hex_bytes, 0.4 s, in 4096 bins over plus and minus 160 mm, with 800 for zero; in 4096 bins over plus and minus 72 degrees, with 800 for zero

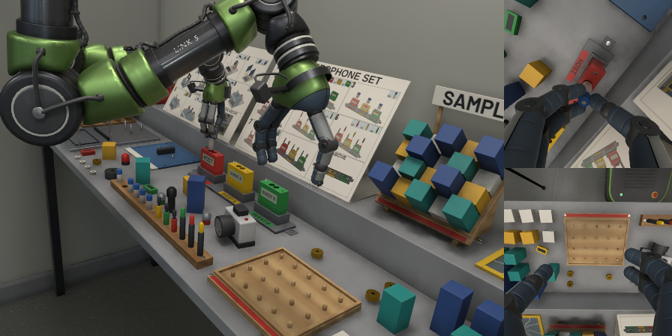R 78 229 624, 0 100 0, -68 0 73, 83, tips 0 -50 145, 12 50 147, -12 50 147. L -80 360 1192, -3 100 -7, 44 7 90, 2, tips 0 9 145, 12 -11 146, -12 -9 147. Base. Camera 501, 3 36 93, 100 -8 0

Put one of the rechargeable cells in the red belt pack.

80080080080080080056F8008008008008008008008008007FB7FC838800800800FFF800800800800800800800800800800800800
